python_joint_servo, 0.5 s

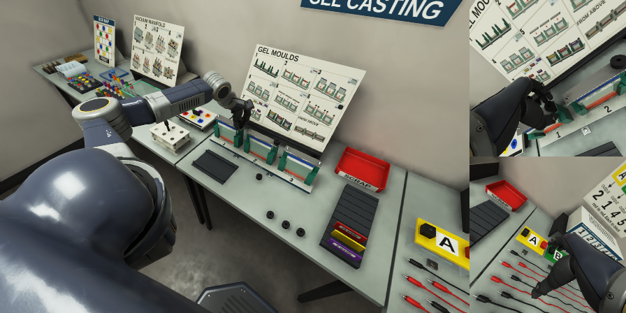R joints 80 66 -63 111 62 -87 17, 452 -359 203, 0 0 -100, 100 0 0, 96, tips 15 -12 123, 21 106 124, 4 106 125, -13 107 122, -28 104 102. L joints 65 84 -91 78 74 -53 17, 588 389 131, -1 0 -100, -100 -1 1, 30, tips 15 -24 125, 24 -69 125, 7 -70 125, -10 -40 66, -21 -39 60. Torso joints 558. Base. Head 37 49. Camera 96 47 616, 52 40 -75, 60 -80 0
right.servo_j([1.402, 1.150, -1.102, 1.940, 1.078, -1.519, 0.299])
right.gripper.move(0.096)
right.move_thumb(0.015, -0.012, 0.123)
right.move_index(0.021, 0.106, 0.124)
right.move_middle(0.004, 0.106, 0.125)
right.move_ring(-0.013, 0.107, 0.122)
right.move_little(-0.028, 0.104, 0.102)
left.servo_j([1.142, 1.466, -1.581, 1.368, 1.291, -0.919, 0.295])
left.gripper.move(0.030)
left.move_thumb(0.015, -0.024, 0.125)
left.move_index(0.024, -0.069, 0.125)
left.move_middle(0.007, -0.070, 0.125)
left.move_ring(-0.010, -0.040, 0.066)
left.move_little(-0.021, -0.039, 0.060)
torso.move(0.558)
base.move(0.000, 0.000, 0.000)
head.move(0.647, 0.850)

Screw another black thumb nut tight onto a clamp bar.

left.servo_j([1.139, 1.453, -1.558, 1.337, 1.361, -0.922, 0.149])
left.gripper.move(0.014)
left.move_thumb(0.015, -0.030, 0.124)
left.move_index(0.024, -0.060, 0.125)
left.move_middle(0.007, -0.061, 0.126)
left.move_little(-0.021, -0.039, 0.059)
